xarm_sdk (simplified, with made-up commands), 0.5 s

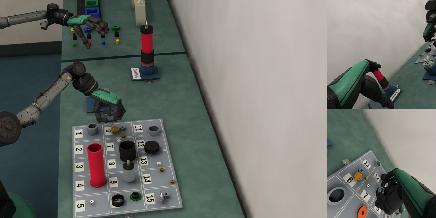R 464 -295 88, -10 -30 -95, 96 -28 -2, 8, tips 18 30 107, 18 61 109, 6 44 66, -10 41 59, -21 40 54. L 620 165 154, 39 -60 -70, -39 59 -71, 96, tips 15 12 123, 21 -106 124, 4 -106 125, -12 -107 122, -28 -104 102. Base. Camera -124 -1665 1184, 41 71 -58, 86 -50 0
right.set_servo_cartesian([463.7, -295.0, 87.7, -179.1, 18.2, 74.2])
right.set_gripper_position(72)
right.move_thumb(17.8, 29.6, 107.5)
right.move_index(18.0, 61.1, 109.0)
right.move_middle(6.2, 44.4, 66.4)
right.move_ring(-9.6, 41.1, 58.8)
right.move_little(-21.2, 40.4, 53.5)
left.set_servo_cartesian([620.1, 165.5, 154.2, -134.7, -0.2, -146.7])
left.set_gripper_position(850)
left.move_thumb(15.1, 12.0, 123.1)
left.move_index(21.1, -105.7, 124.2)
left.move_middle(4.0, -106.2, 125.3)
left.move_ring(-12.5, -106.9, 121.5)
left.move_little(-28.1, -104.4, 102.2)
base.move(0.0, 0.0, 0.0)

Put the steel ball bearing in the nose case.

right.set_servo_cartesian([496.5, -202.3, 92.4, -180.1, 18.1, 93.9])
right.set_gripper_position(0)
right.move_thumb(17.5, 32.2, 105.7)
right.move_index(18.9, 55.5, 106.4)
right.move_middle(6.2, 44.4, 66.3)
right.move_ring(-9.8, 40.8, 59.4)
right.move_little(-20.8, 40.4, 53.4)
base.move(0.0, 0.1, 0.0)
